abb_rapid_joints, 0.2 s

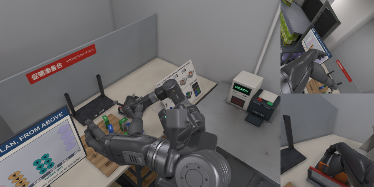R joints 79 57 -107 91 19 -88 150, 544 -495 975, 53 -31 -79, -1 -93 36, 35, tips 15 22 125, 24 72 125, 6 72 126, -10 40 65, -21 38 58. L joints 25 131 68 97 -57 87 -49, 140 180 1668, 64 -75 -18, -74 -66 11, 96, tips 15 12 123, 21 -106 124, 4 -106 125, -13 -107 122, -28 -104 102. Torso joints 378. Base. Camera -58 431 1999, 35 -68 -65, -91 -41 -6
T_ROB_R: MoveAbsJ [79.1,57.0,-106.6,91.5,18.7,-87.7,150.2], vmax, fine, tool0;
T_ROB_R: g_MoveTo 35.5;
T_ROB_R: Set_thumb [14.6,21.9,124.6];
T_ROB_R: Set_index [23.7,72.5,125.4];
T_ROB_R: Set_middle [6.2,72.3,125.5];
T_ROB_R: Set_ring [-9.7,40.3,65.4];
T_ROB_R: Set_little [-20.8,38.3,58.1];
T_ROB_L: MoveAbsJ [25.1,131.2,68.4,96.9,-57.4,86.6,-49.3], vmax, fine, tool0;
T_ROB_L: g_MoveTo 96.0;
T_ROB_L: Set_thumb [15.0,12.0,123.1];
T_ROB_L: Set_index [21.1,-105.7,124.2];
T_ROB_L: Set_middle [4.0,-106.2,125.3];
T_ROB_L: Set_ring [-12.5,-106.9,121.6];
T_ROB_L: Set_little [-28.1,-104.4,102.2];
Set_torso [377.8];
Set_base [0.0,0.0,0.0];

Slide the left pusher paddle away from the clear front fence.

T_ROB_R: MoveAbsJ [79.0,59.5,-107.2,90.1,17.9,-83.9,149.4], vmax, fine, tool0;
T_ROB_R: g_MoveTo 35.8;
T_ROB_R: Set_thumb [14.7,21.7,124.6];
T_ROB_R: Set_index [23.7,72.6,125.3];
T_ROB_R: Set_middle [6.0,72.8,125.5];
T_ROB_R: Set_ring [-9.8,40.2,66.0];
T_ROB_R: Set_little [-20.9,38.9,59.0];
T_ROB_L: MoveAbsJ [25.0,131.4,68.5,96.7,-57.3,86.6,-49.3], vmax, fine, tool0;
T_ROB_L: Set_thumb [15.0,11.9,123.1];
T_ROB_L: Set_middle [3.9,-106.2,125.3];
Set_base [0.0,0.1,0.0];
